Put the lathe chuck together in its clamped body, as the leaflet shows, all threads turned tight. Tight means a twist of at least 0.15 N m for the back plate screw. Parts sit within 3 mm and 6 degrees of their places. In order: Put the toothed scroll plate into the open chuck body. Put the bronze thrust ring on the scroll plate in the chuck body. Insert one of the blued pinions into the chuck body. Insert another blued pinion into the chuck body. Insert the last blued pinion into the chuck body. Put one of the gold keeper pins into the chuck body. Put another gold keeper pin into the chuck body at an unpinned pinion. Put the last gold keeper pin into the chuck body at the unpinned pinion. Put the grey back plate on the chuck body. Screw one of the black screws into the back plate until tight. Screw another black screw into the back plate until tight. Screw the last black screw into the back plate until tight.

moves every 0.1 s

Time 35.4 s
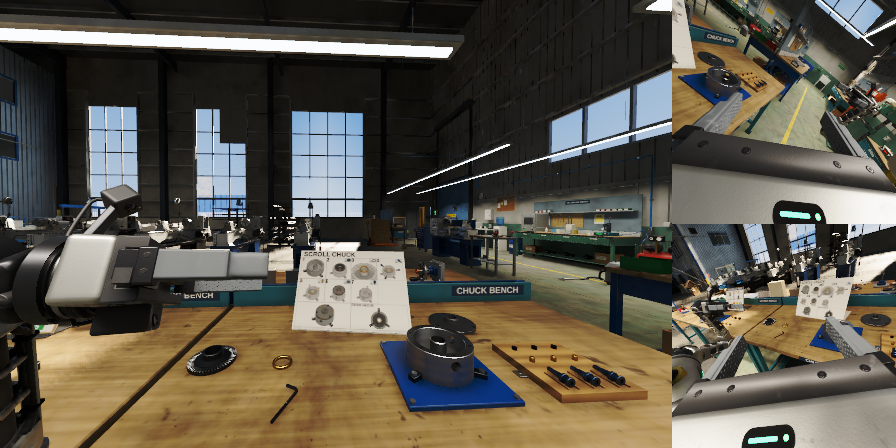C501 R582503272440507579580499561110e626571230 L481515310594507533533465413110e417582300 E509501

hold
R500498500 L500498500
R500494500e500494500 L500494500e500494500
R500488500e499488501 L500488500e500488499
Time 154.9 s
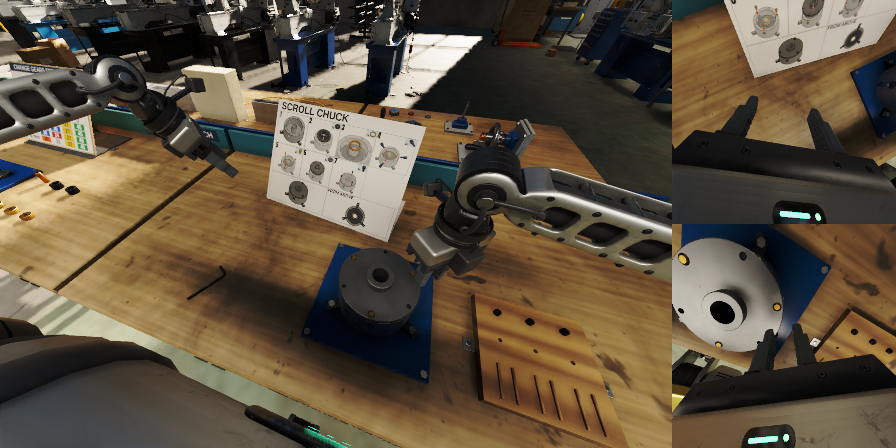C547 R542591303499600500591501541025e603542264 L436571368542586527554500416070e379526289 E519547

R538507494500467499500
R538508494500467500500
R538508494500468500500
R538509495500468500500
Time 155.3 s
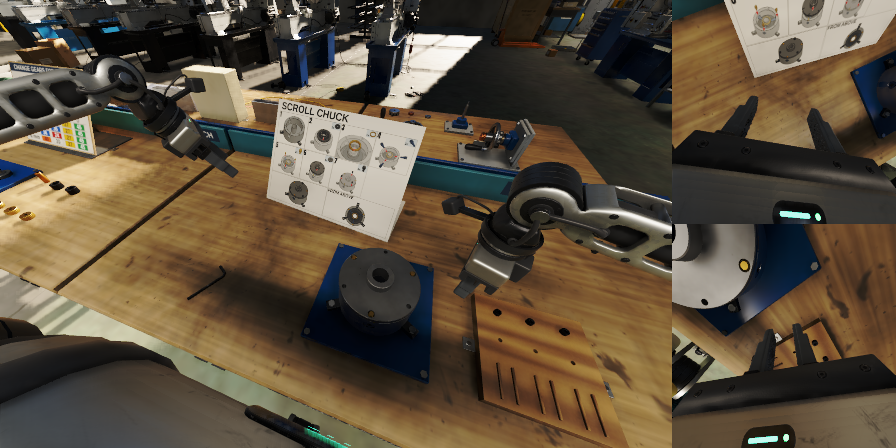C547 R559594300500600500561500579025e612541251 L436571368542586527554500416070e379526289 E519547

R538510495500467500500
R537512495500468500500
R535513495500470499500
R529514496500475499500
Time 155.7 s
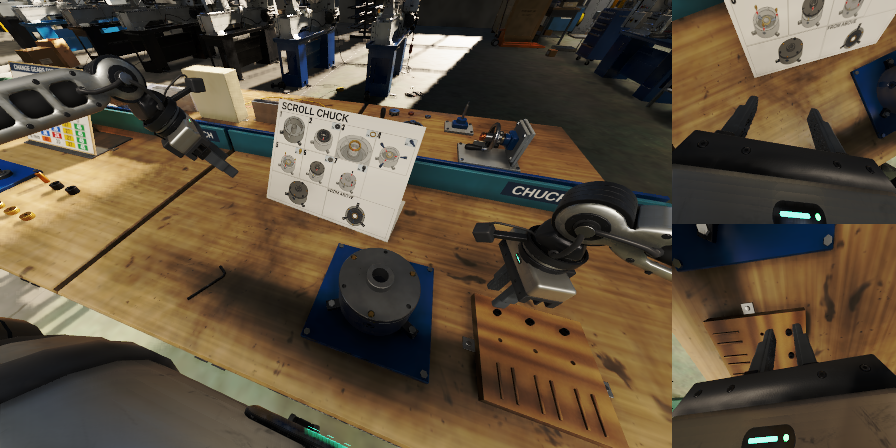C547 R575599297500600500518500598025e618540240 L436571368542586527554500416070e379526289 E519547

R523515496500480500500
R514515498500488500500
R506513499500495500500
R501508500
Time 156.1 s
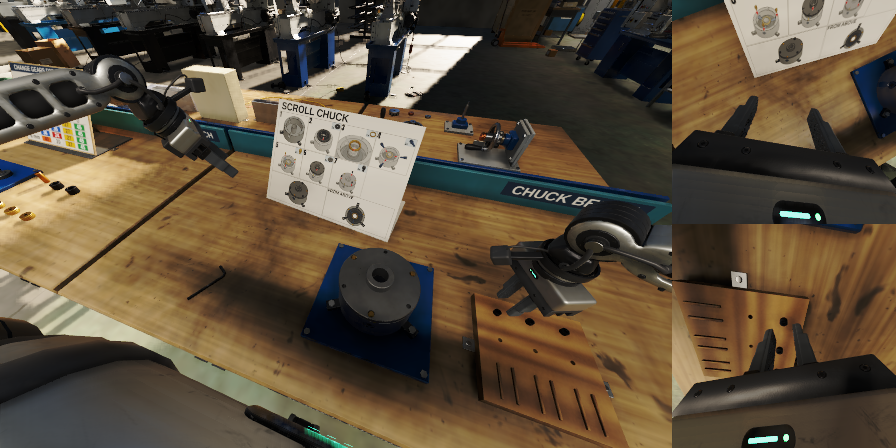C547 R581606296500600500498500600025e619541235 L436571368542586527554500416070e379526289 E519547

hold
hold
hold
R500506500
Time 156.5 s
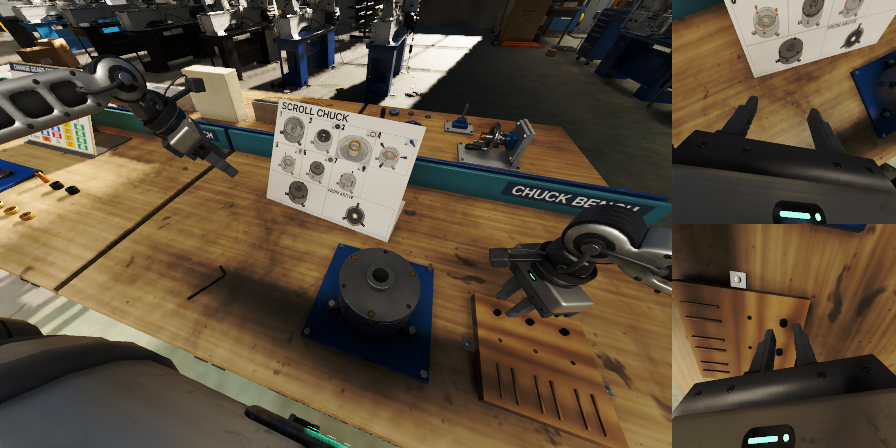C547 R582606296500600500498500600025e619541235 L436571368542586527554500416070e379526289 E519547

R500512499
R500516499
R499516500
R499513500
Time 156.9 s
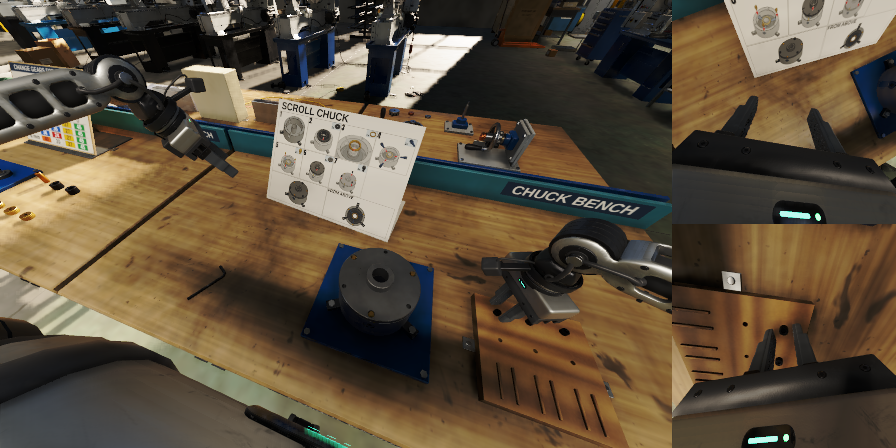C547 R581613296500600500498500600025e619544236 L436571368542586527554500416070e379526289 E519547

R500509500
hold
R500501500
R500500500500500500475
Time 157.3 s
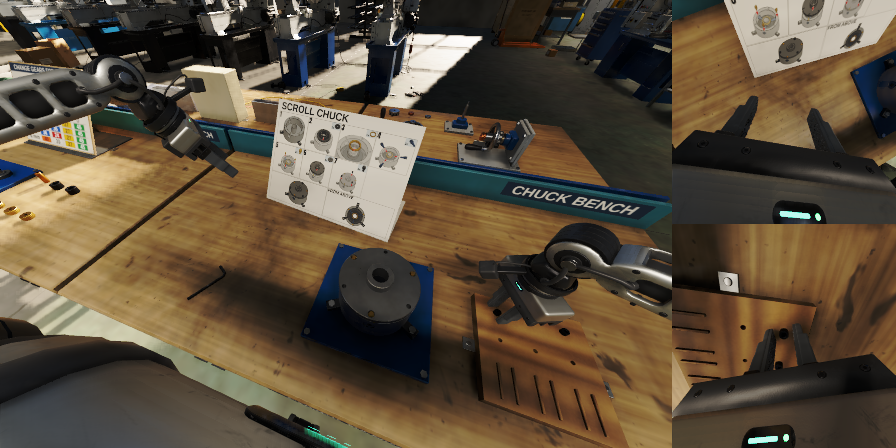C547 R581615296500600500498500600025e618545236 L436571368542586527554500416070e379526289 E519547

hold
hold
hold
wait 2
R500490500
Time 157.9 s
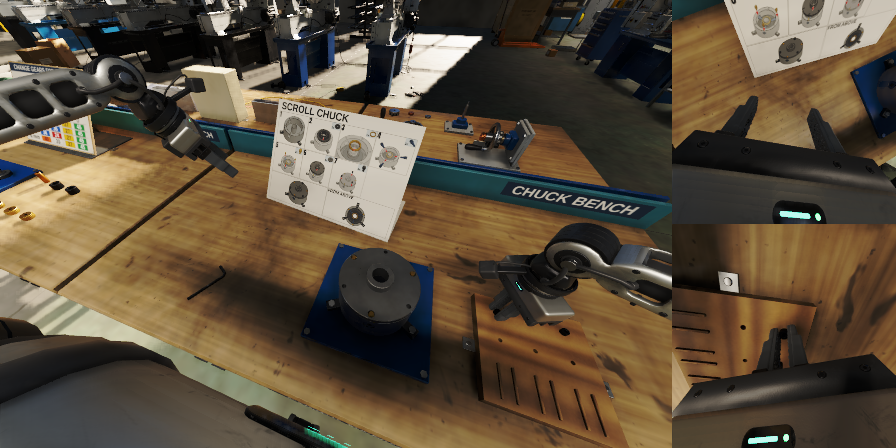C547 R581614296500600500498500600012e618545236 L436571368542586527554500416070e379526289 E519547

R499480500500499500500
R493471503500495500500e501488505
R484467507500489500500e498488513
R472468513500481500500e493490524
